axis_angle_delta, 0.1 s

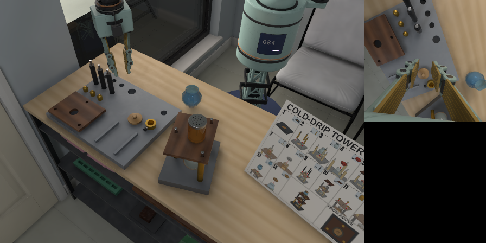R 568 -638 1043, 1 1 -100, -47 88 1, 35. Base. Camera 1479 -336 1774, -67 -5 -74, -8 100 1

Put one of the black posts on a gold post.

position: -4.1 -4.7 -1.4; rotation: -0.87 0.48 -0.10 1.0
base: 0.0 0.0 0.0
